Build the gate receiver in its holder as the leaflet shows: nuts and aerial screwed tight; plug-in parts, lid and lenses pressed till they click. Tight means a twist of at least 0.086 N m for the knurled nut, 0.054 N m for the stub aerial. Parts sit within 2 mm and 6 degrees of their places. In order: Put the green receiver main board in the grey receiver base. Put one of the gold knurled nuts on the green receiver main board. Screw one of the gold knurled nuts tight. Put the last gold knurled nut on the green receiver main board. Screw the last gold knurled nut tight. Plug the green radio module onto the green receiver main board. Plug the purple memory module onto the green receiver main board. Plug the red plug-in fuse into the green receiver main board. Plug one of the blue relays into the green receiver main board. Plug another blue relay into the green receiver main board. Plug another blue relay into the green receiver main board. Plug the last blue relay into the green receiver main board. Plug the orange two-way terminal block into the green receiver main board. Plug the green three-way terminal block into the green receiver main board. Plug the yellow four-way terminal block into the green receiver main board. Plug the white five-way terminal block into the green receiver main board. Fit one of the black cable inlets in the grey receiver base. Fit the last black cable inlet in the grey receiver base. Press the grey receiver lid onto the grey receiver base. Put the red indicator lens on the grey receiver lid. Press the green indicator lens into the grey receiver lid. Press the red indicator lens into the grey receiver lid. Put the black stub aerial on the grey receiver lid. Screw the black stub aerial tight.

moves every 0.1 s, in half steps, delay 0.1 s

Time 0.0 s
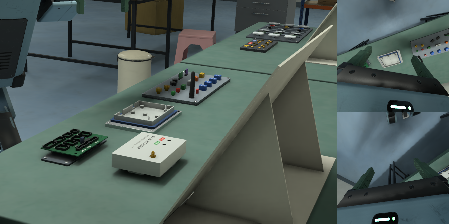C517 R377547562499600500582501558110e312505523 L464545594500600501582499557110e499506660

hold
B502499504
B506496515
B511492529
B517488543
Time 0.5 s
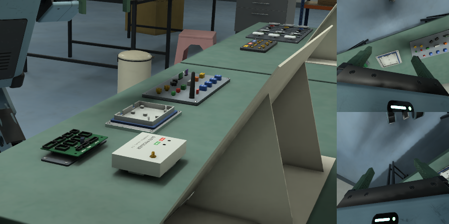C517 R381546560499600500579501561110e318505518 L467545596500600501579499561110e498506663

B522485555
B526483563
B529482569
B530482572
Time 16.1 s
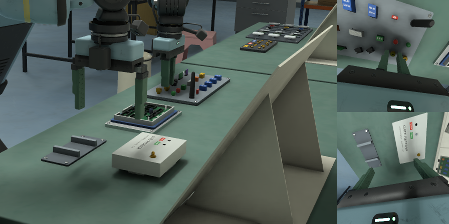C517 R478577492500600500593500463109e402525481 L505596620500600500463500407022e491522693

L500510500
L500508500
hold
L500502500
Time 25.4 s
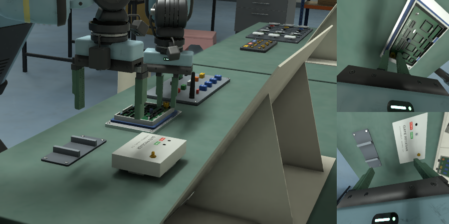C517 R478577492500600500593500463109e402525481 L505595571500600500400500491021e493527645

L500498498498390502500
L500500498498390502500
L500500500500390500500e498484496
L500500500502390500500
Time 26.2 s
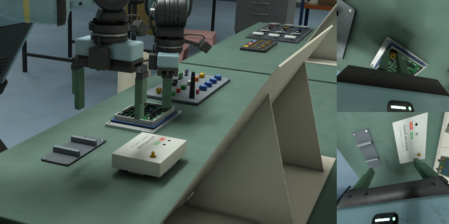C517 R478577492500600500593500463109e402525481 L505595571500600500519500402021e492522644

L500498500500392500500
L500500500500392502500
L500500500500390500500
L500500500500390500500e493480493
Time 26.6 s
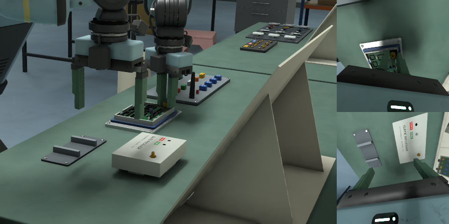C517 R478577492500600500593500463109e402525481 L505594571501600500585500448021e491519643

L500500500500416500479
L500500500500460500500
hold
hold
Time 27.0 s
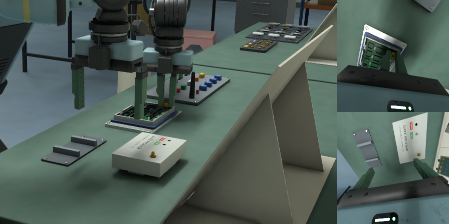C517 R478577492500600500593500463109e402525481 L505594571501600500599499484013e490517642

L500500500500524500500
L500500500500568500500
L500500500500600500500
L500500500500610500500
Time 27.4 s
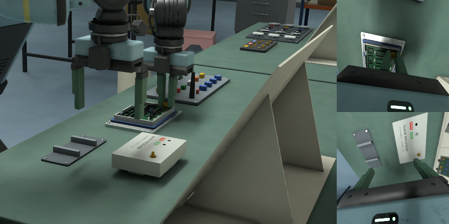C517 R478577492500600500593500463109e402525481 L505594571500600500582500443013e491519643

L500500500500610500500
L500500500500610498500
L500500500500610498500
L500500500500610500500e502510504
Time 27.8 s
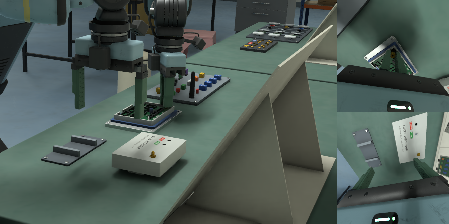C517 R478577492500600500593500463109e402525481 L505594571500600500513500401013e492523644

L500500500500610500500
L500500500500610498500
L500500500500610498500
L500500500500610498500
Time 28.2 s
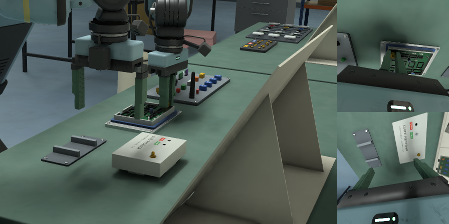C517 R478577492500600500593500463109e402525481 L505594571500600500435500424013e493525645

L500502500500610500500e500504502
L500502500500610500500
L500500500500610498500
L500500500498610500500
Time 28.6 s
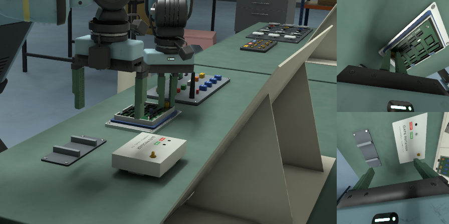C517 R478577492500600500593500463109e402525481 L505594571500600500400500498013e493527645

L500500500500610500500
L500500500500610498500
L500500500500610498500
L500502502500610500500
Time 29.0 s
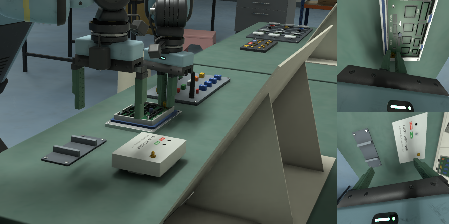C517 R478577492500600500593500463109e402525481 L505594571500600500431500573013e493529645

L500502502500610500500
L500500500500610500500e500500502
L500500500500610498500
L500500500500610498500
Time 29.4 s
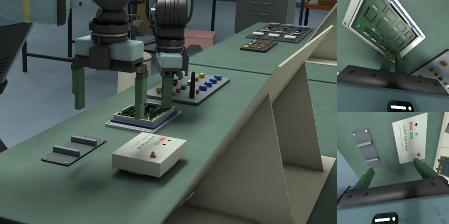C517 R478577492500600500593500463109e402525481 L505594571500600501508499600013e493530645

L500500500498610500500
L500502500500610500500
L500500500500610498500
L500500500500610498500e500500502
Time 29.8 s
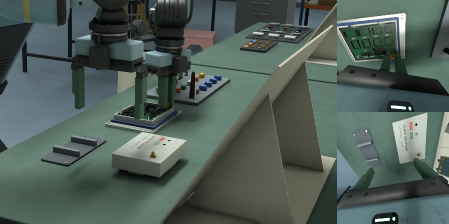C517 R478577492500600500593500463109e402525481 L505595571500600501579499561013e494532646

L500500500500586500500
L500500500500542500500
hold
hold
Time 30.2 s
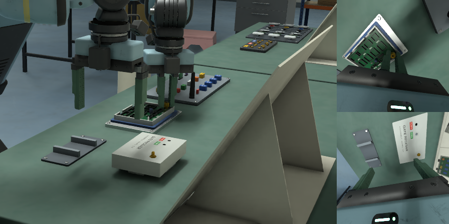C517 R478577492500600500593500463109e402525481 L505595571500600501597500525013e494532646

L500500500500498500510
L500500500500500500507
hold
hold
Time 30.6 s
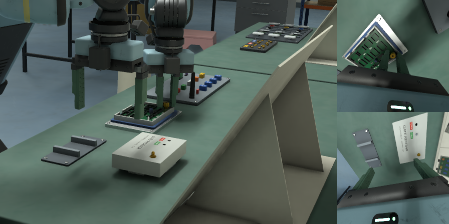C517 R478577492500600500593500463109e402525481 L505595571500600501597500525020e494532646

L500500500498492500500
L500500500498452500500
L500500500500412500500
L500500500502394502500
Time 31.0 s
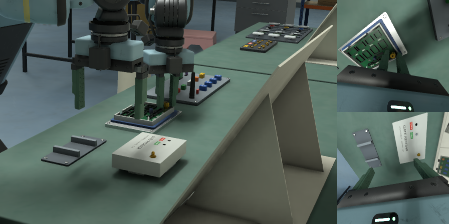C517 R478577492500600500593500463109e402525481 L505595571500600500582500557020e494532646

L500500500500390502500e498488500
L500500500500390500500
L500500500500390500500
L500502500500390502500
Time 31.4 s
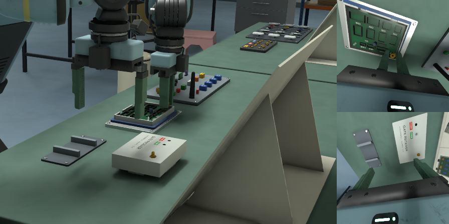C517 R478577492500600500593500463109e402525481 L505595571500600500513500599020e493531646

L502500500500390502500
L502498500500390500500
L500498500500390500500e500488498
L500500500500390500500
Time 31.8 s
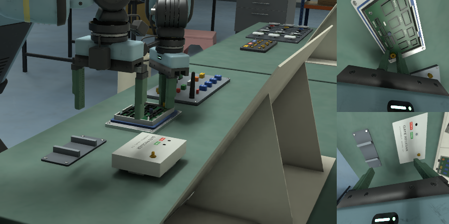C517 R478577492500600500593500463109e402525481 L505595571500600500435500576020e493529646

L498500500500390500500
L500498500500390500500
L500502502500390502500e498488500
L500500500498390502500
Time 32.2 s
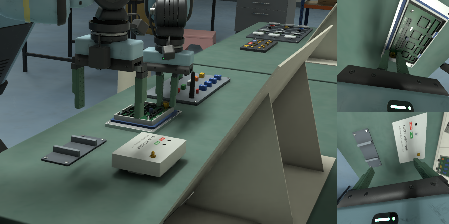C517 R478577492500600500593500463109e402525481 L505595571499600500400499502020e493528645

L500500500500390500500
L500502500500390500500
L500498498500390500500
L500498500500390502500e498486498
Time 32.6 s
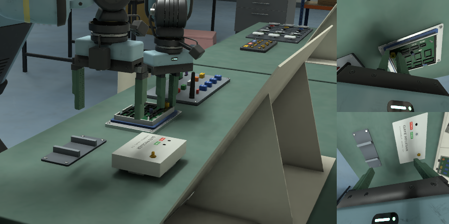C517 R478577492500600500593500463109e402525481 L505594571500600500431500427020e493526645

L500500500500390502500
L500500500500390500500
L500500500500390500500
L500500500500390500500e495484495
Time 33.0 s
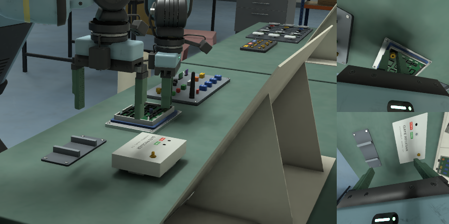C517 R478577492500600500593500463109e402525481 L505594571500600500508500400020e492523645

L500500500500390502500
L500500500500390502500
L500500500500390502500
L500500500500390500500e493480495
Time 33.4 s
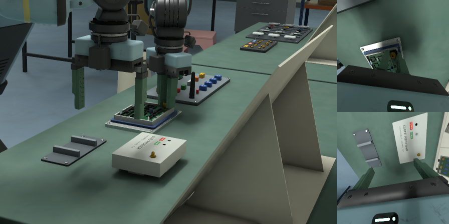C517 R478577492500600500593500463109e402525481 L505595571500600500580500439020e491520643

L500500500500398500479
L500500500500436500500
hold
hold
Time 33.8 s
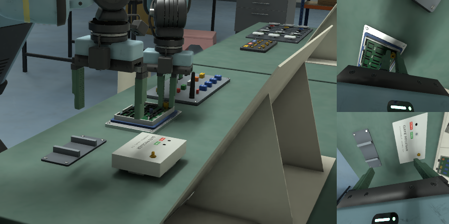C517 R478577492500600500593500463109e402525481 L505595571501600500599500485014e490518642

L500500500500508500500
L500500500500546500500
L500500500500588500500
L500500500500606500500
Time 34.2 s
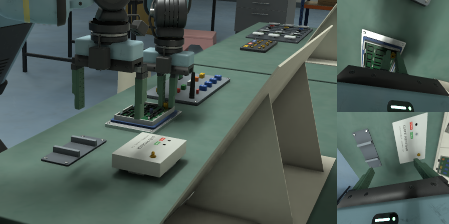C517 R478577492500600500593500463109e402525481 L505595571500600500588500452014e491519643

L500500500500610498500
L500500500500610498500
L500500500500610498500
L500500500500610500500e502508500
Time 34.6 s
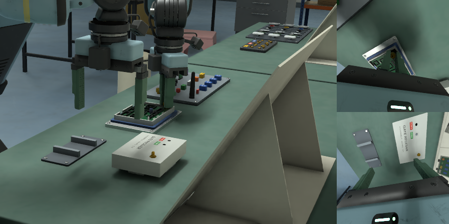C517 R478577492500600500593500463109e402525481 L505595571500600500523500403014e492523644

L500500500500610498500
L500500500500610498500
L500500500500610500500
L500502500500610500500
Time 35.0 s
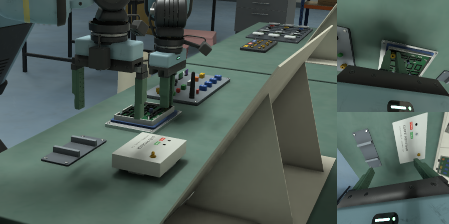C517 R478577492500600500593500463109e402525481 L505595571500600500443500418014e493525645

L500500500498610498500
L500500500498610498500e502506502
L500500500500610500500
L500500500500610500500
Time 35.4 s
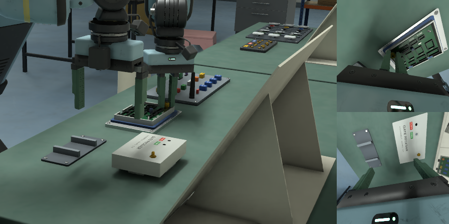C517 R478577492500600500593500463109e402525481 L505595571500600500401500487014e493527645

L500500502500610500500
L500500502500610498500
L500500502500610498500
L500500502500610500500e500502502
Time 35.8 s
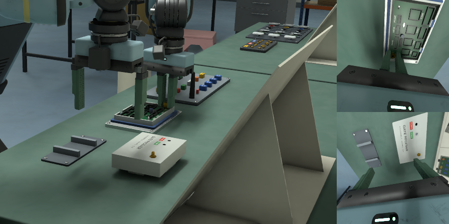C517 R478577492500600500593500463109e402525481 L505595571500600500424500565014e493530646

L500500502500610500500
L500500500500610498500
L500500500500610498500
L500500500500610500500
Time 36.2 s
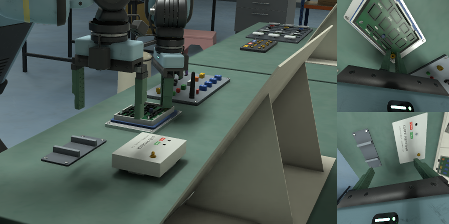C517 R478577492500600500593500463109e402525481 L505595571500600500497500600014e493531646

L502500500500610500500
L502500500500612498500
L500500500500610498500e500498502
L500500500500610500500
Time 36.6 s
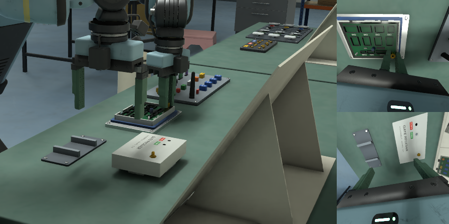C517 R478577492500600500593500463109e402525481 L505595571500600501573499569014e494532646

L500500500500604500500
L500500500500564500500
hold
hold
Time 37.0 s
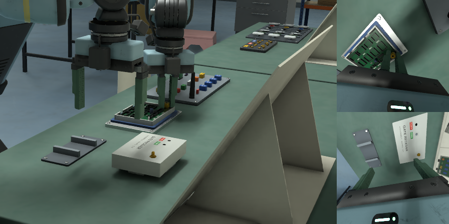C517 R478577492500600500593500463109e402525481 L505595571500600501597500526014e494533646

L500500500498500500500
hold
hold
L500500500500500500510
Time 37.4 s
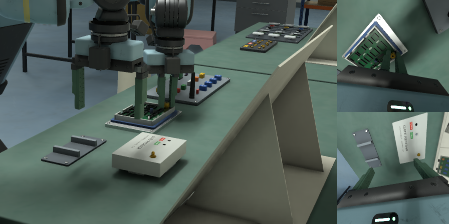C517 R478577492500600500593500463109e402525481 L505595571500600500597500526014e494533646

L500500500500500500507
hold
hold
L500500500500492500500
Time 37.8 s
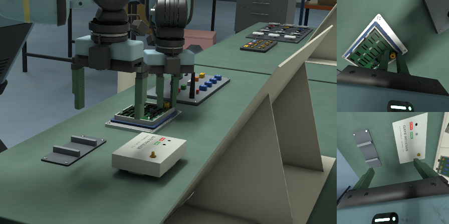C517 R478577492500600500593500463109e402525481 L505595571500600500597500526021e494533646

L500500500500454500500
L500500500500412500500
L500500500500394500500e500492496
L500500500500392502500
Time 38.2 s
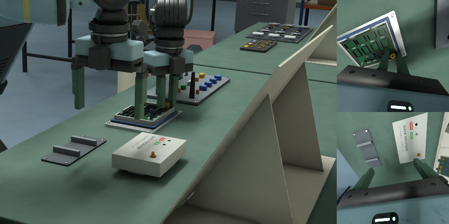C517 R478577492500600500593500463109e402525481 L505595571500600500569500573021e494532646

L498500500500390502500
L500500500500390500500
L500500500500390500500e498486502
L500498500500390502500
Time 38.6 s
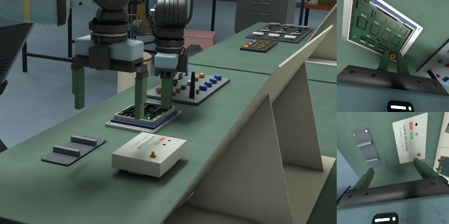C517 R478577492500600500593500463109e402525481 L505595571500600500492500600021e493531646

L500498500500390502500
L500502500500390500500
L500500500500390500500
L500500500500390500500
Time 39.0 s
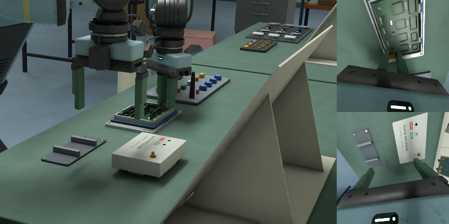C517 R478577492500600500593500463109e402525481 L505595571500600500421500561021e493529646

L500500500500390500500e498488502
L500500500500390502500
L500498500498390502500
L500500500500390500500
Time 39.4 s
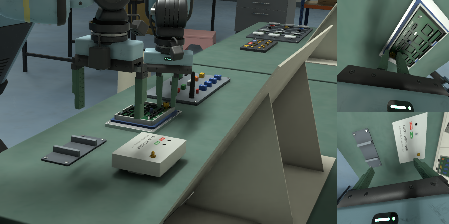C517 R478577492500600500593500463109e402525481 L505595571499600500402499482021e493528646

L500500500500390500500e498484496
L500500500500390500500
L500500500500390502500
L500500500500390502500
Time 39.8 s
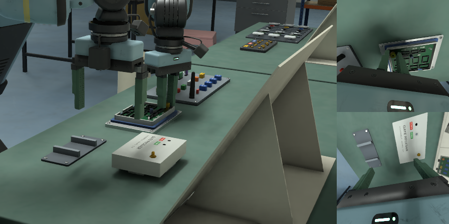C517 R478577492500600500593500463109e402525481 L505595571500600500448500415021e493525645

L500500500500390500500
L500500500500390500500
L500500500500390502500e495484495
L500500500500390502500
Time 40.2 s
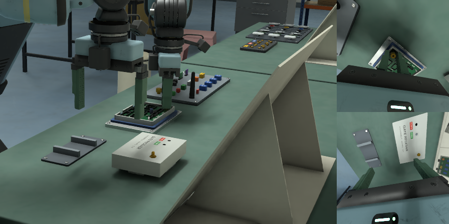C517 R478577492500600500593500463109e402525481 L505595571500600500528500404021e492523644

L500500500500390500500
L500500500500390500500
L500500500500390502500
L500500500500398502479
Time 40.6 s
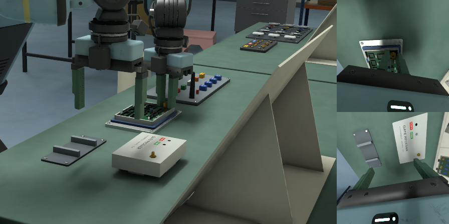C517 R478577492500600500593500463109e402525481 L505595571500600500590500457021e491520643

L500500500500436500500e495486495
hold
hold
L500500500500508500500
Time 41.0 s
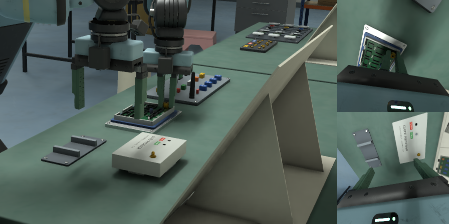C517 R478577492500600500593500463109e402525481 L505595571500600500599500484014e491518643

L500500500500546500500
L500500500500588500500
L500500500500606498500
L500500500500610498500
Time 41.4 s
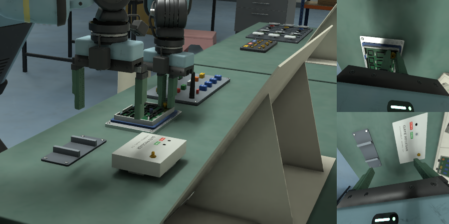C517 R478577492500600500593500463109e402525481 L505595571500600500576500435014e491521644

L500500500500610498500
L500500500500610500500
L500500500500610500500
L500500500500610498500e502506504
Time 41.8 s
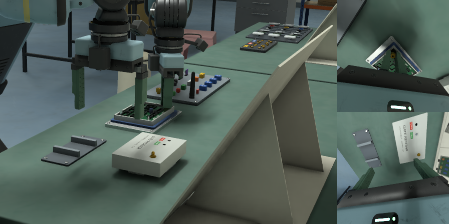C517 R478577492500600500593500463109e402525481 L505595571500600500502500400014e492524645

L500500500500610498500
L500500500500610498500
L500500500498610500500
L500500500498610500500
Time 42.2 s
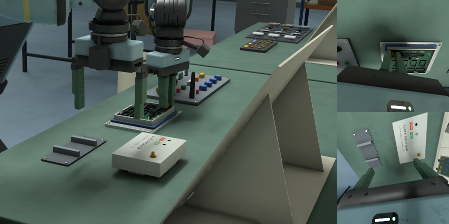C517 R478577492500600500593500463109e402525481 L505595571500600500427500432014e493526645

L500500500500610500500
L500500500500610498500e500502502
L500500500500610498500
L500500500500610500500
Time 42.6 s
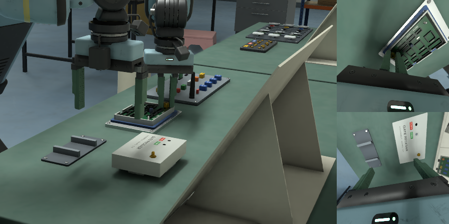C517 R478577492500600500593500463109e402525481 L505595571500600500400500508014e493528645

L500502502500610500500
L500500500498610500500
L500500500500610500500
L500500500500610498500
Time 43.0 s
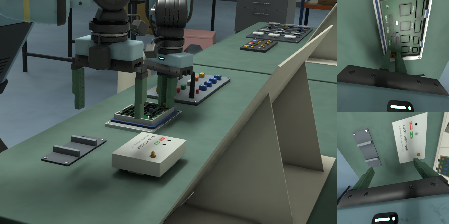C517 R478577492500600500593500463109e402525481 L505595571499600500440499580014e493530646

L500500500500610498500e500500502
L500500500500610500500
L500500500500610500500
L500500500500610500500
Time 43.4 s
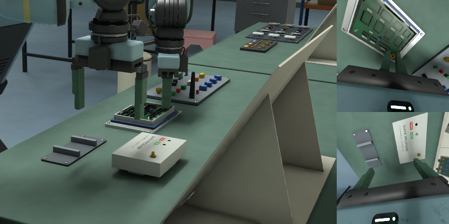C517 R478577492500600500593500463109e402525481 L505595571500600501519499598014e493531646

L500500500498610500500
L500500500498610500500
L500500500500610498500e500500502
L500500500500604498500
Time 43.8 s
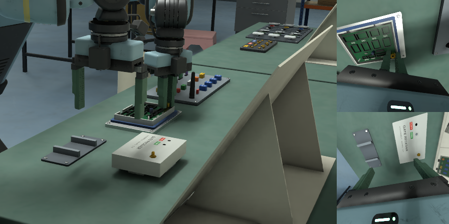C517 R478577492500600500593500463109e402525481 L505595571500600500585500552014e494533646

L500500500500564500500
L500500500500522500500
L500500500
hold
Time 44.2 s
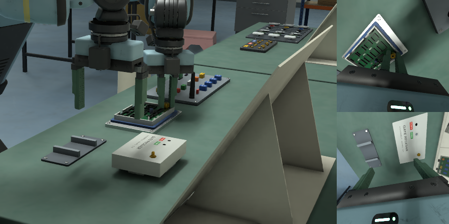C517 R478577492500600500593500463109e402525481 L505595571500600501597500525014e494533646

L500500500500500500510
L500500500500500500507
hold
hold
